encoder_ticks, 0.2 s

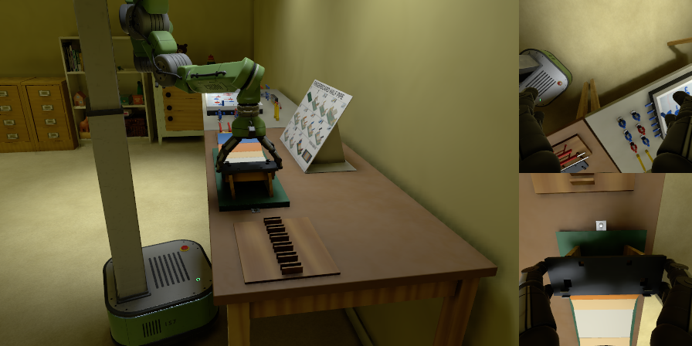R joints 63 -29 55 72 139 120 -89, 232 -498 885, 0 -2 -100, -97 25 0, 126, tips 19 -86 139, 18 86 139, -18 87 138, -18 -86 138. L joints 66 -37 54 103 54 -140 -142, 207 478 998, 8 16 -98, 64 75 17, 126, tips 19 96 131, 18 -96 132, -18 -96 133, -18 96 133. Torso joints 828. Base. Camera -133 -1400 1259, 37 85 -37, 92 -40 0
2763,1721,2670,2865,3627,3408,1035,126,19,-86,139,18,86,139,-18,87,138,-18,-86,138,2800,1622,2659,3216,2665,459,429,126,19,96,131,18,-96,132,-18,-96,133,-18,96,133,828,0,0,2048

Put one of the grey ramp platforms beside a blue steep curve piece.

2769,1714,2668,2871,3632,3404,1033,126,19,-76,144,18,73,145,-18,77,143,-18,-78,142,2800,1621,2660,3216,2666,458,430,126,19,95,131,18,-97,132,-18,-97,132,-18,96,132,828,0,0,2048
